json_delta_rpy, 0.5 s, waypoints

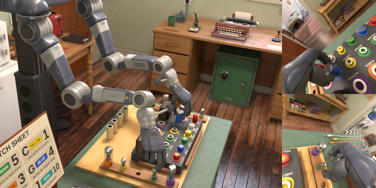R 610 -297 941, 0 1 -100, 71 -71 -1, 34, tips 15 22 124, 24 71 125, 6 71 125, -10 41 66, -21 39 60. L 597 62 954, 0 0 -100, -99 13 0, 23, tips 15 -28 124, 24 -66 125, 6 -66 125, -10 -43 56, -22 -42 51. Base. Camera 894 -1287 1754, -30 83 -46, 93 37 6

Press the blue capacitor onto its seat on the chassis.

{"right": {"position": {"x": -0.1, "y": -1.0, "z": -27.9}, "grip": 0.26, "thumb": {"thumb_x": 0.0, "thumb_y": 4.0, "thumb_z": 0.0}, "index": {"index_x": 0.0, "index_y": -4.0, "index_z": 0.0}, "middle": {"middle_x": 0.0, "middle_y": -4.0, "middle_z": 0.0}, "ring": {"ring_x": 0.0, "ring_y": 0.0, "ring_z": -0.3}, "little": {"little_x": 0.2, "little_y": 0.1, "little_z": 0.0}}, "left": {"position": {"x": 0.4, "y": 0.5, "z": 1.7}, "rotation": {"roll": 0.0, "pitch": -0.2, "yaw": 0.1}, "grip": 0.32, "thumb": {"thumb_x": 0.0, "thumb_y": 4.5, "thumb_z": 0.5}, "index": {"index_x": 0.4, "index_y": -3.7, "index_z": 0.4}, "middle": {"middle_x": 0.0, "middle_y": -4.0, "middle_z": 0.3}, "ring": {"ring_x": -0.1, "ring_y": -0.2, "ring_z": -0.1}, "little": {"little_x": 0.5, "little_y": 0.4, "little_z": 0.5}}, "base": {"forward": -0.1, "left": 0.0, "turn_left": 0.0}}
